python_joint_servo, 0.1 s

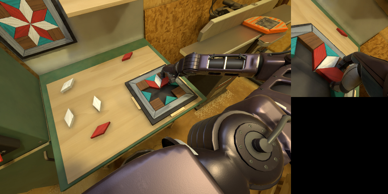R joints 101 93 -124 126 45 -44 52, 392 -343 47, 0 0 -100, 100 0 0, 33, tips 13 16 105, 20 61 105, 5 61 105, -8 35 47, -18 35 43. Torso joints 557. Base. Head -32 58. Camera 108 -39 524, 45 -28 -85, -53 -85 0
arm.servo_j([1.764, 1.630, -2.170, 2.200, 0.782, -0.774, 0.911])
arm.gripper.move(0.033)
arm.move_thumb(0.013, 0.016, 0.105)
arm.move_index(0.020, 0.061, 0.105)
arm.move_middle(0.005, 0.061, 0.105)
arm.move_ring(-0.008, 0.035, 0.047)
arm.move_little(-0.018, 0.035, 0.043)
torso.move(0.557)
base.move(0.000, 0.000, 0.000)
head.move(-0.557, 1.013)

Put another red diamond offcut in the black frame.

arm.servo_j([1.766, 1.633, -2.167, 2.199, 0.790, -0.777, 0.903])
arm.gripper.move(0.019)
arm.move_thumb(0.012, 0.016, 0.105)
arm.move_index(0.020, 0.060, 0.105)
arm.move_middle(0.005, 0.060, 0.105)
